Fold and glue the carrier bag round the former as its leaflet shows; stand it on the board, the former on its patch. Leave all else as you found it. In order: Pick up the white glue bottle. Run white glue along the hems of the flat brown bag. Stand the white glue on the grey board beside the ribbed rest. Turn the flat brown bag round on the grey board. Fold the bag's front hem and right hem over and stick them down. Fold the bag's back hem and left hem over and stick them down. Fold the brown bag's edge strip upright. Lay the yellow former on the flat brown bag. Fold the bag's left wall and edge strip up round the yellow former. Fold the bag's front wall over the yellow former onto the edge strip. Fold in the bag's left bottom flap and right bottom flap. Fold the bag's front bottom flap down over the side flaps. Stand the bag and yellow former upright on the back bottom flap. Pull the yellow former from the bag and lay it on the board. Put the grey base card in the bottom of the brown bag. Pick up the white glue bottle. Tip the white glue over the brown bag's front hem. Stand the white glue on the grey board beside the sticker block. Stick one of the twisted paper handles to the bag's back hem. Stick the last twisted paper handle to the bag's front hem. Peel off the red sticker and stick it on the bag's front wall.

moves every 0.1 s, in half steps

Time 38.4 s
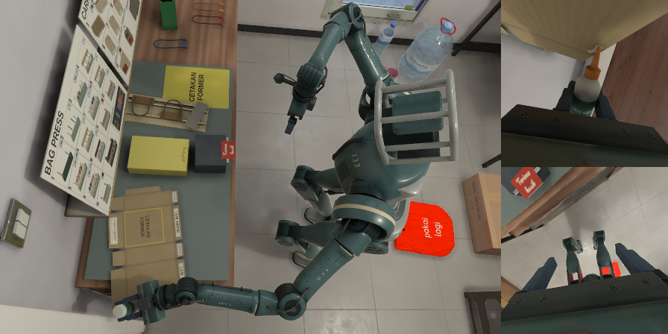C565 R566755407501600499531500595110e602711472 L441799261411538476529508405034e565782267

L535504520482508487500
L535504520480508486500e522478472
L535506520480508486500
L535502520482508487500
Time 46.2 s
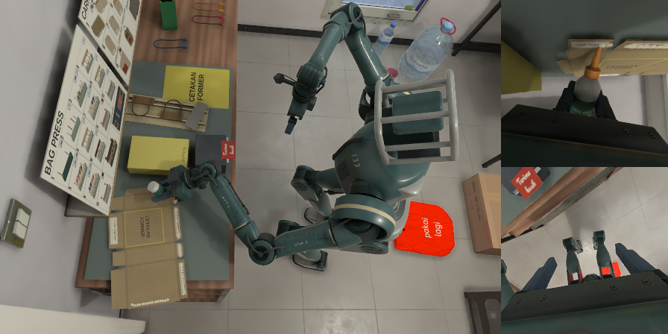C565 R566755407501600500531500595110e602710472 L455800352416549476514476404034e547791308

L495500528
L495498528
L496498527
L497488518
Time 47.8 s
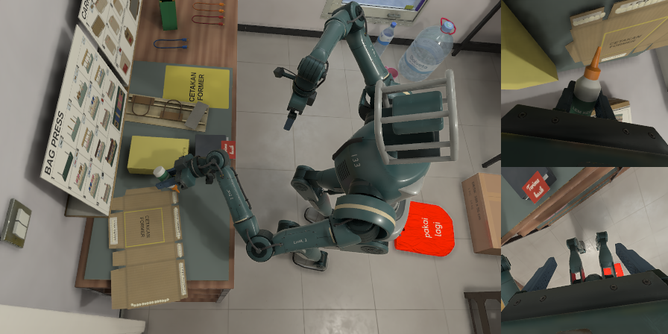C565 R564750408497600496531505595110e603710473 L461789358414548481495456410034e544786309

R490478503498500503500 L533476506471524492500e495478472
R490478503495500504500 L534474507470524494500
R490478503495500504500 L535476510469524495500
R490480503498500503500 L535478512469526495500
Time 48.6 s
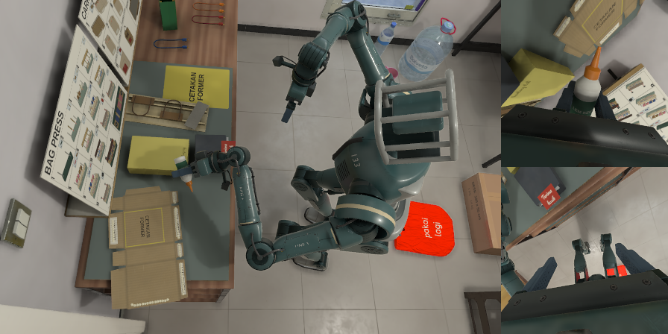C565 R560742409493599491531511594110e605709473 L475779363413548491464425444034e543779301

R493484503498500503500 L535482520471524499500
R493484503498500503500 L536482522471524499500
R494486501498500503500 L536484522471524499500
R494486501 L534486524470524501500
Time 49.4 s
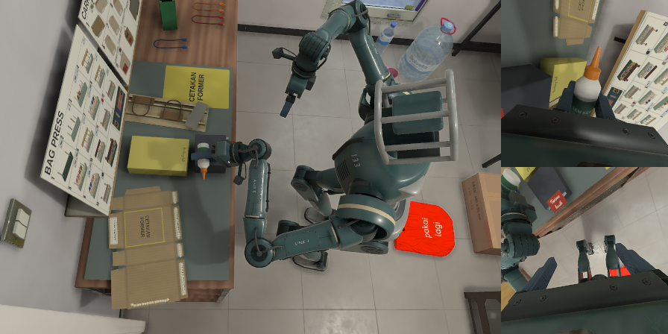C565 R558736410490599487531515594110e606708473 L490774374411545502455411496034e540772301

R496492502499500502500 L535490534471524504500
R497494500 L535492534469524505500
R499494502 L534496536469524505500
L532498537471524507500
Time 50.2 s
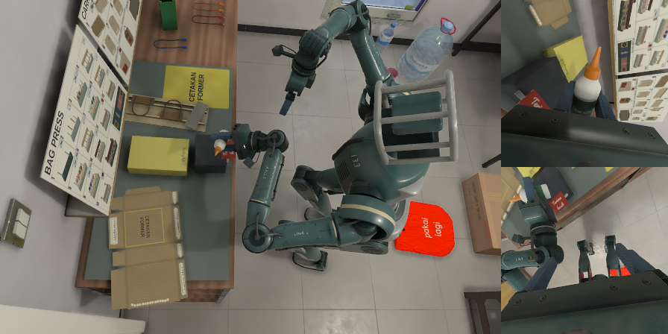C565 R557734410490599487530516594110e606708473 L503772390409540515472417548034e537764309

R502504501 L526504543470522511500
R502506501 L525508544470522511500
R503506500 L522510545471522514500
R504508498501500498500 L521512547471520514500
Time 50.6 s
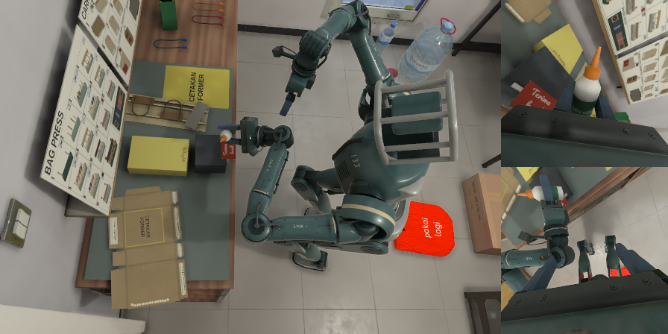C565 R557736410490599487530516594110e606708473 L508774400409535521488428568034e537762316

R506510499 L520514548471520514500
R506514499504500498500 L516516548471520517500
R506516499504500498500 L514518546471520517500
R507518497502500497500 L509520546471518517500
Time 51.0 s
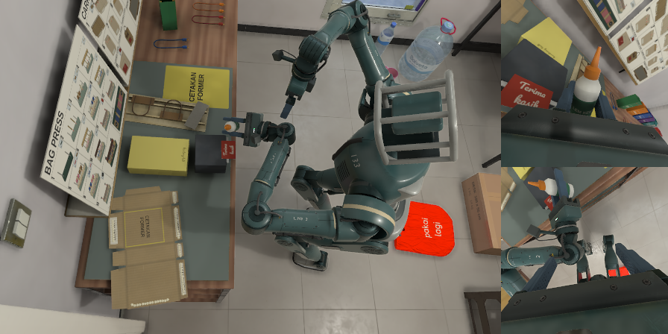C565 R559739409491599489531513594110e606708473 L511778410409530527506444582034e536760323

R510518497502500497500 L508522547472518519500
R510520497505500496500 L504526547472518522500
R511524495505500496500 L500530546472518522500
R512528496505500496500 L493532544473516520500
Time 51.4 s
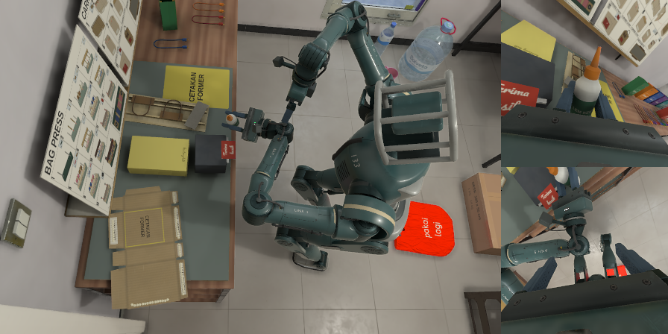C565 R561743408494599492531509595110e605709473 L512783419408522533524464590034e537759330

R512528496503500495500 L493532541476514520500
R510518497502500497500 L494520525485510514500
R504508498 L497508508494504505500
L500500500
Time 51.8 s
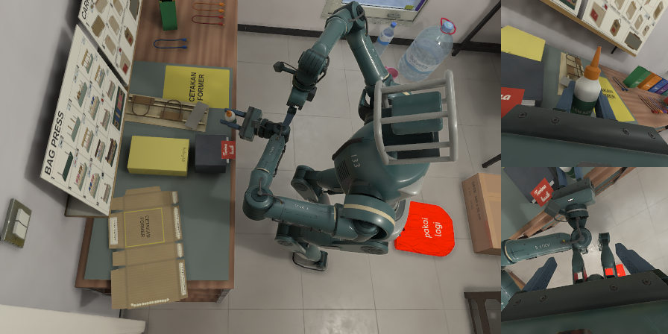C565 R562746408495600494531507595110e604710473 L511787424409518536532475591034e538759335

L500500500
R500502500 L498502503499500502500
R507514497502500497500e500496497 L491518516490506510500e503496517
R512530496506500495500 L482534529479510519500
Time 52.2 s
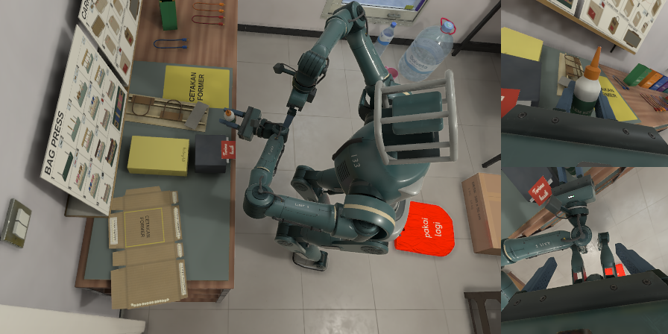C565 R563748408497600495531506595110e604710473 L509790426409515538535481592034e538759336

R515536496506500495500 L474540533477510523500
R513534495506500495500 L475540529481510521500
R511524495505500496500 L482536519487508515500
R507514497 L488532511491504509500
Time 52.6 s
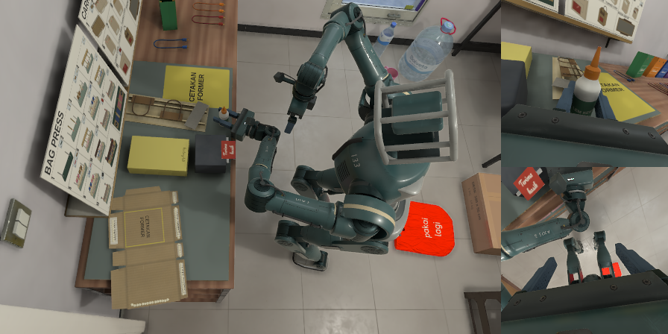C565 R566755407500600499531501595110e602711473 L505798431410508542542497591034e539761341

R503506500 L494532505
L499528502499500502500
L501520498
hold
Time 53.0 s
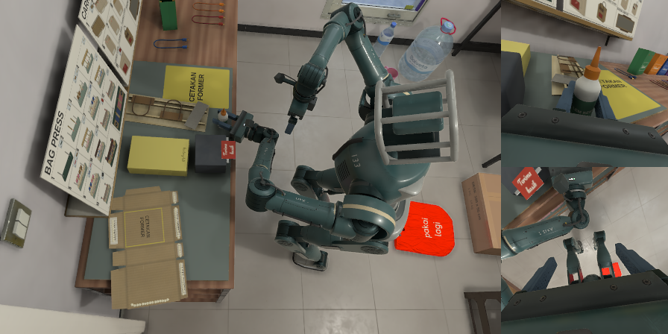C565 R566755407500600499531501595110e602711473 L504801432410507542542499591034e540764343

hold
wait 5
L498510499500500497512
hold
L498504499
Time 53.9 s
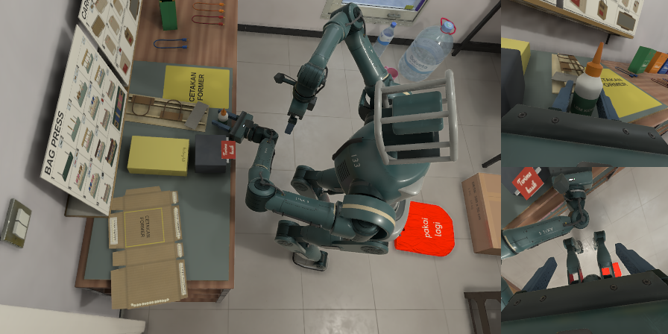C565 R566755407500600499531501595110e602711473 L504803432410508542542499591046e540764343

R500500500
L501498498500500500509
hold
hold
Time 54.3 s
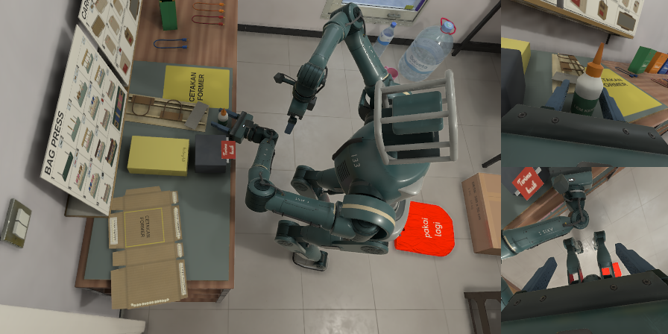C565 R566755407500600499531501595110e602711473 L504802432410508542542499591055e540764342

hold
L500500500500500500509
hold
hold
hold
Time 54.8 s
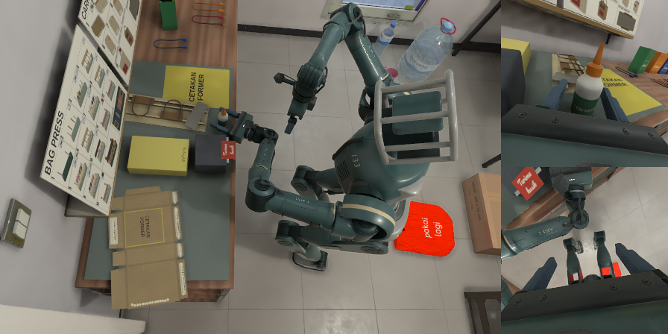C565 R566755407500600499531501595110e602711473 L504802432410508542542499591064e540764342

L515498493
L540494481
L558488472
L566488468e497492493
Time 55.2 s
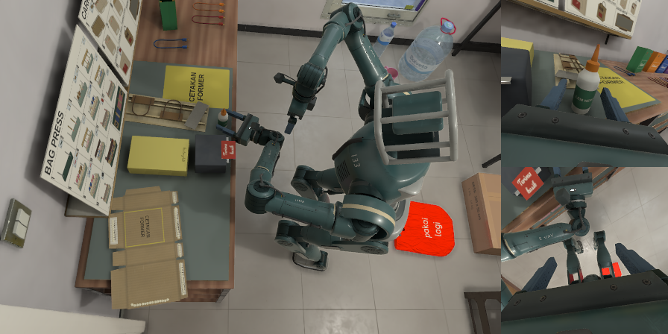C565 R566755407500600499531501595110e602711473 L511801428410508542542499591064e540764341

L553490476
L528496488
hold
hold
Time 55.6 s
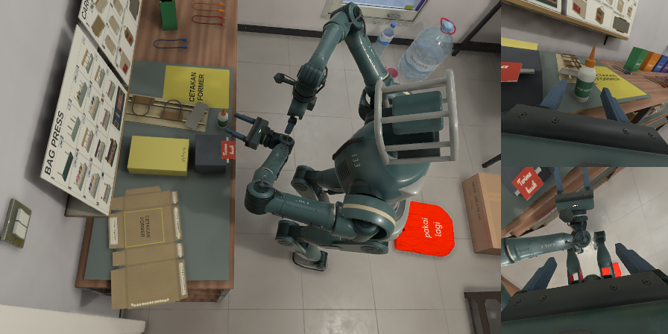C565 R566755407500600499531501595110e602711473 L518800425410508542542499591064e539763340

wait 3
L499500502
L500500503
hold
hold
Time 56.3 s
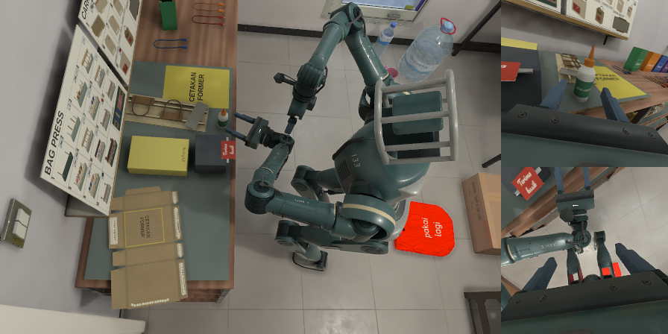C565 R566755407500600499531501595110e602711473 L518800425410508542542499591064e539763341

hold
L500468493
L503434485
L505418479
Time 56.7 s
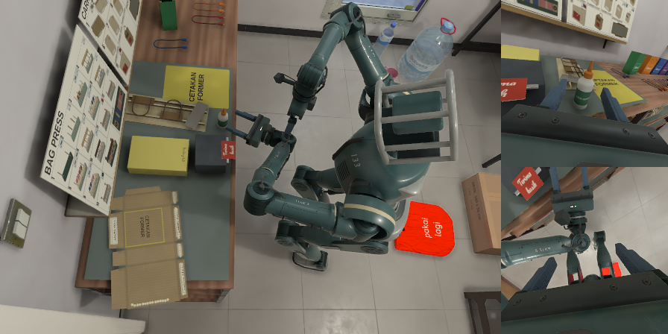C565 R566755407500600499531501595110e602711473 L519791423410508542542499591064e538759338

L507422480
L504434483
L504450488
L503472492
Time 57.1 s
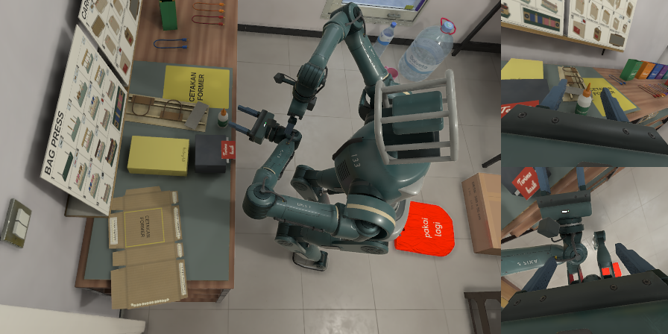C565 R566755407500600499531501595110e602711473 L520779420410508542542499591064e537751333

L500490497
hold
hold
B500500501
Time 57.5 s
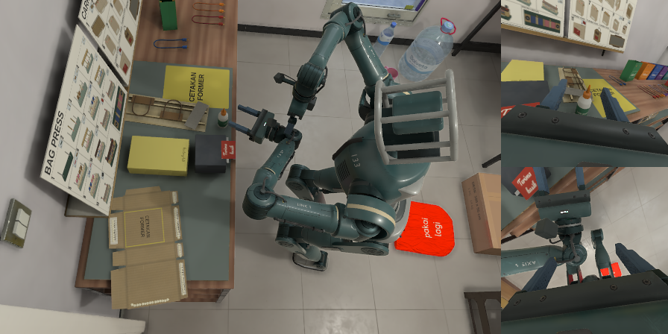C565 R566755407500600499531501595110e602711473 L520778420410508542542499591064e537751333

B504502508
B511507521
B518513536
R497502498501500498500 B525518550
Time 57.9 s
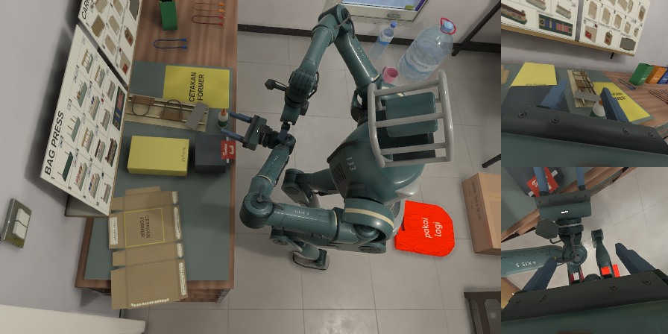C565 R557755399500600499524501597110e592711469 L510778409407508535535499594064e535751326

R498500499 B530521561
B534524570
B536526574
B536527575
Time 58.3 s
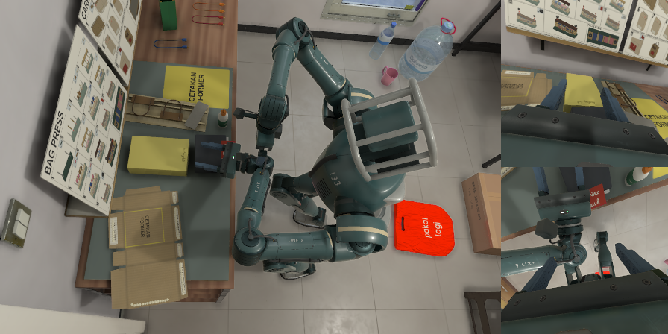C565 R536755376500600500504500600110e558711452 L489778376402508516516499599064e530751300

B534525572
B531523566
B527520557
B522516545
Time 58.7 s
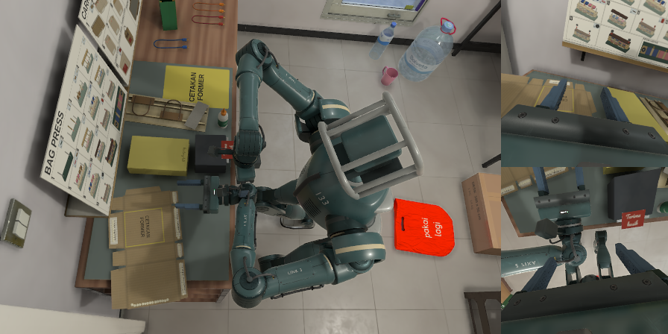C565 R522755350501600500486500599110e529711428 L476778342400508498498499600064e530751274

B515510531
B508504516
hold
hold
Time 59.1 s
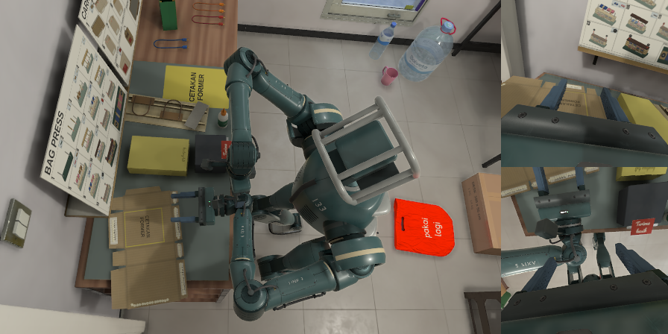C565 R520755345500600500482500598110e520711420 L473778334401508493493499600064e531751266

hold
hold
hold
R510490510 L482516470501500498500
R519482518500500497500 L462534439502498494500
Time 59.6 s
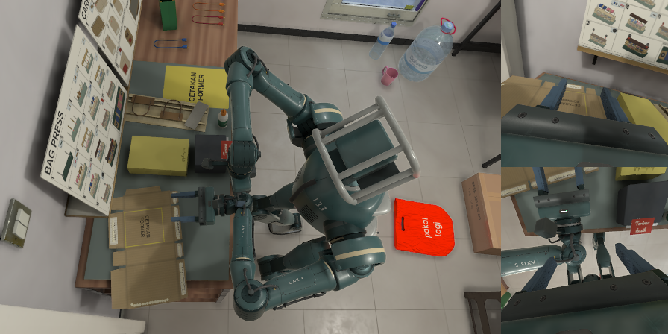C565 R521754346500600500482500598110e521711420 L472779333401508494493499600064e531751265

R522480520 L446546421501498491500
R518482520 L439546423502498490495
R516484516498500499500 L433546424502498487500
R512488511 L428544428501498484495
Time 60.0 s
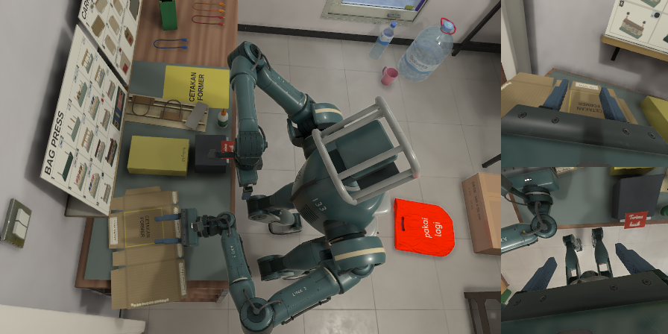C565 R525750350502600499482501598110e523710424 L460789316402516492492498600059e536754254

R509492509 L424544430502498480500e509500480
R505494506501500498500 L422544433503496478496e504496491
L420542439504496473500e498492503
R498500499e498498499 L419544445503498471495e490490518
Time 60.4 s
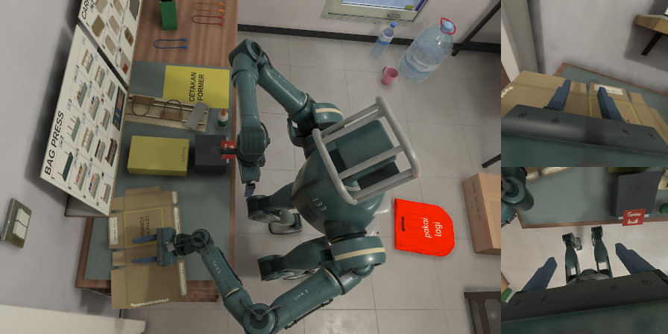C565 R526749351502600499482502598110e523709426 L444798302406531490489498599051e538753252

R495506497e500502497 L420538454504498466500e483486532
R493510493 L428534464505496462500
R490510490 L440522478503496461500
R488510486500500503500 L451516490503498461500
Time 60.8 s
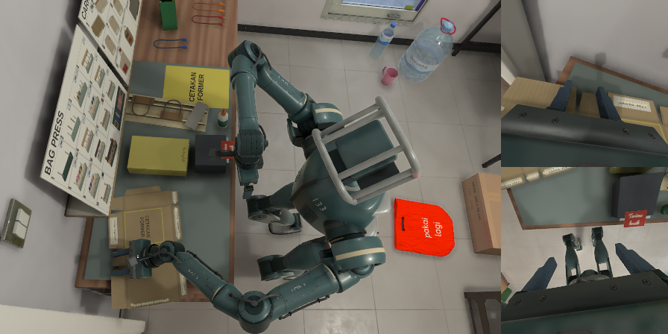C565 R525751349502600499482501598110e523710424 L429806294417555489486498599046e533750260

R486514485 L463508504505498462500
R484516484 L476504513505496462500
R483516486 L490498522502496462500
R483516486500500503500 L498496528502498465500
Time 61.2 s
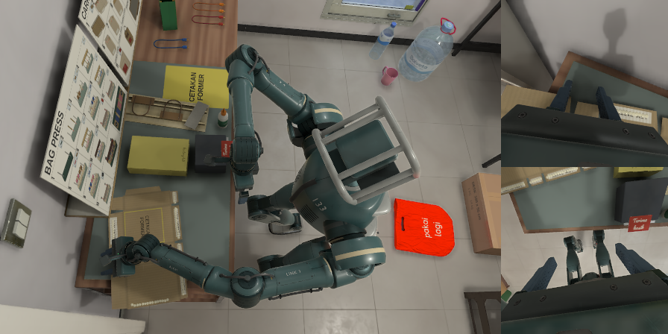C565 R522754346501600499482501598110e521711421 L423807295435575489483500599046e528752276

R488510489 L504496522502500477500
R496504495 L503500510502500490500
hold
hold
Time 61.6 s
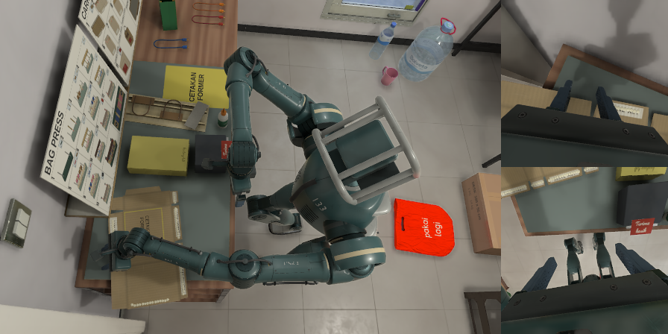C565 R520755345500600500482500598110e520711420 L423806299444582491483499598046e527754286

R500500500
hold
hold
R502500501
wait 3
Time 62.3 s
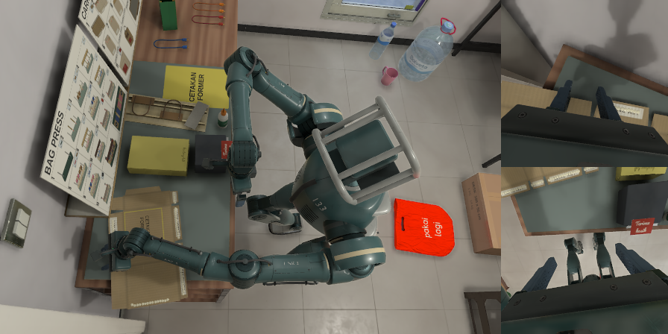C565 R520755345500600500482500598110e520711420 L423806298443582490483500598046e527754286

L503510500
L506518502
L506524502
L508522503
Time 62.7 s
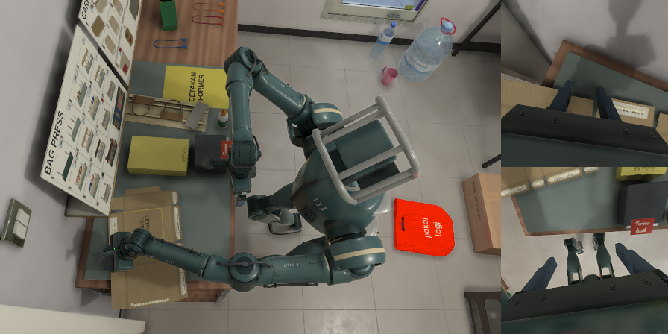C565 R520755345500600500482500598110e520711420 L424810299443582490483500598046e527755284

L509514504
L512504501
L513500502
L513500502
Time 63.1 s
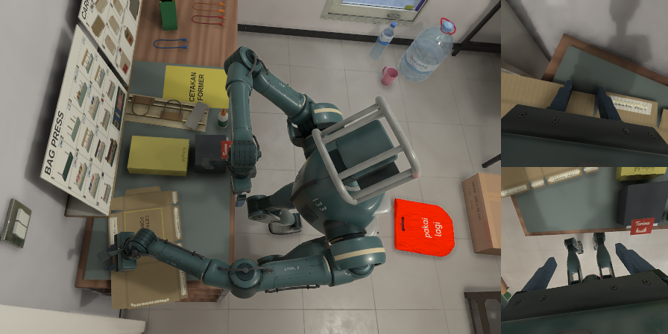C565 R520755345500600500482500598110e520711420 L427811299443582490483500598046e528754280

hold
hold
L500500500
L500500500500500500497
hold
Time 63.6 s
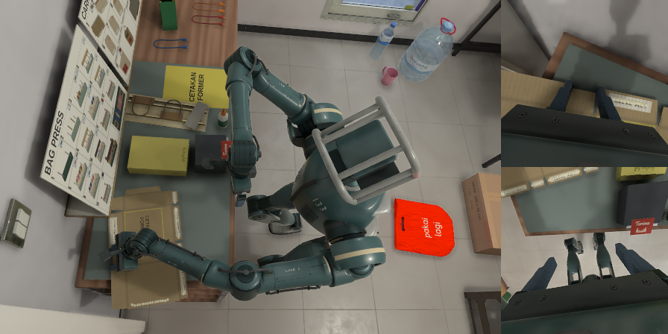C565 R520755345500600500482500598110e520711420 L427811299443582490483500598044e528753278

L500500500500500500497
hold
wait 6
L524494487500484500500
L548490473500468500500
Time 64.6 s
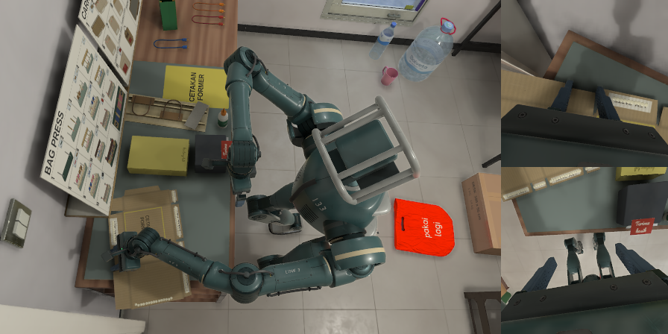C565 R520755345500600500482501598110e520711420 L430810298444582486476500597043e528752277

L562492468500460500500e512458455
L562498470500460500500e509462470
R500500500 L563500473498460499500
L564500474500460497500
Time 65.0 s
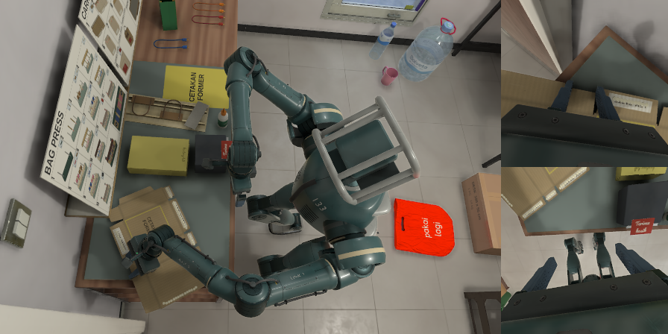C565 R520755345500600500482501598110e520711420 L443810292450582471449500586043e531744268

L565500477501460498500
L564502481500460500500
L565502484500460500500
L565500487501460498500
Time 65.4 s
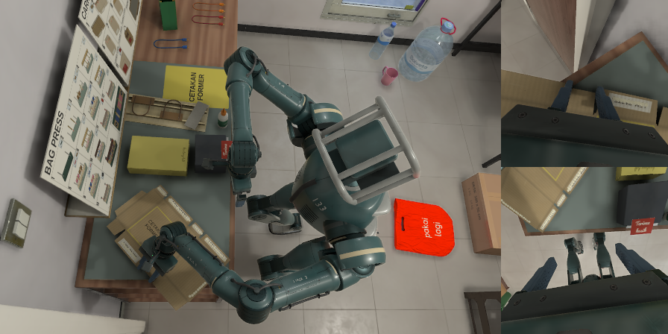C565 R520755345500600499482501598110e520711420 L457810288460582458427500568043e533741265

L567500488501458498500e504484498
L566500490498458499500
L565500494498460499500
L566502497501460498500
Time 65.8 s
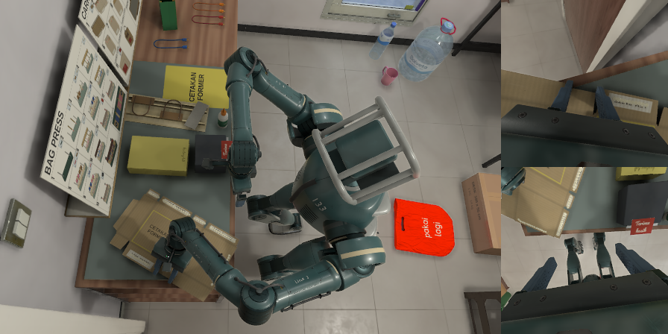C565 R520755345500600499482501598110e520711420 L471809286475582448410500544043e533738264

L564500499501460498500
L564500503500460500500
L563500508500460500500
L562502509500460500500e498496506
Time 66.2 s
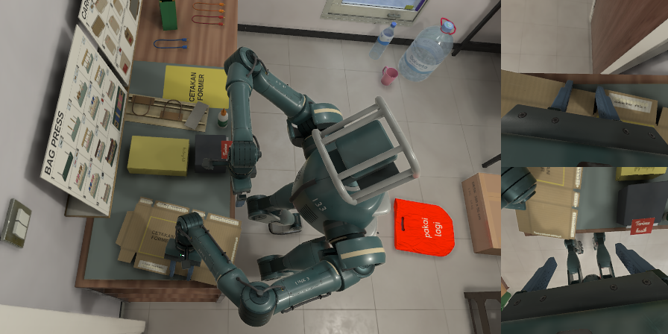C565 R520755345500600500482500598110e520711420 L484809287490582443401500517043e534738263

L561502511500460497500
L560500515500460497500
L558500519500460500500
L557500520500460500500
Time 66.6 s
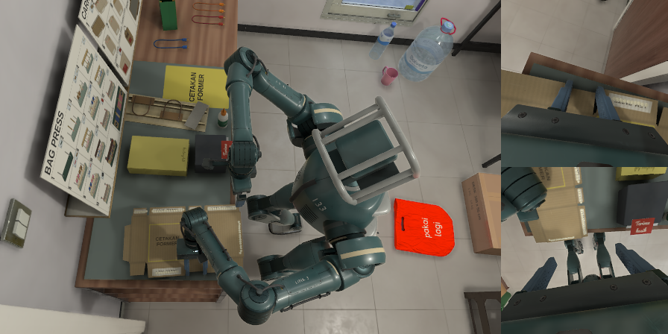C565 R520755345500600500482500598110e520711420 L496809290507582443401500488043e533739264

L556500522500460500500e499490509
L553500525501460498500e499484512
L551500528500460500500e499492509
L548502529500460500500e498500506
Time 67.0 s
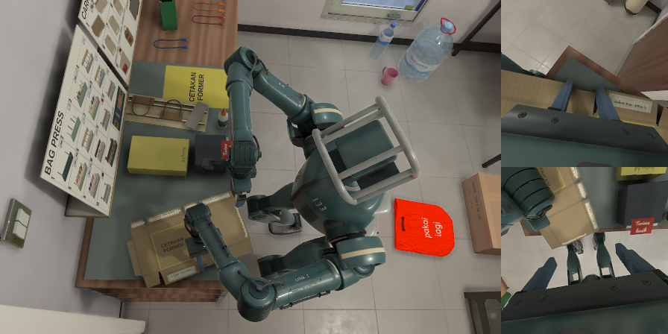C565 R520755345500600500482500598110e520711420 L508809296523582447408500460043e533737266

L546500532500460500500
L543498533500460500500
L541500536501460498500
L537502538501460498500
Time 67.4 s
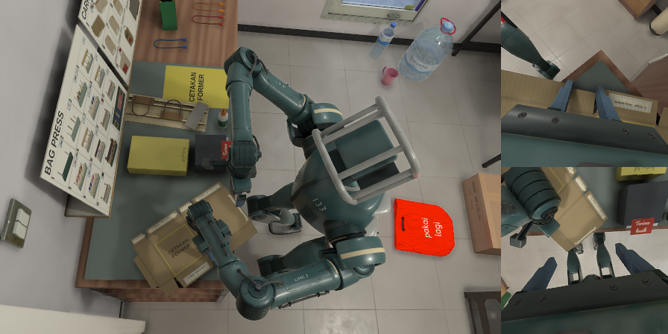C565 R520755345500600500482500598110e520711420 L516809303538581456423501436043e532738267

L533502540500460500500
L530504541500462500500
L527506541500462500500
L524508539500462500500e498506503
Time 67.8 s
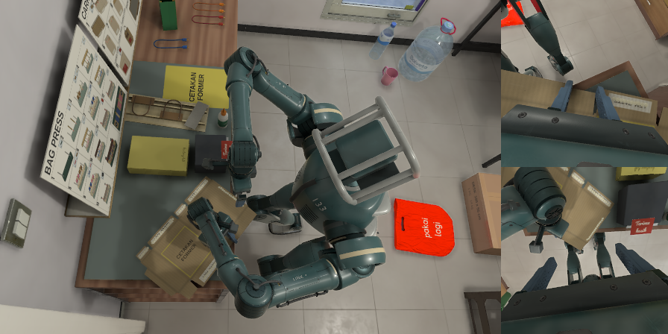C565 R520755345500600500482500598110e520711420 L523810312549581468444500417043e532741268

L516506526500476500500e500502500
Le500500500
hold
L500502500503500500500
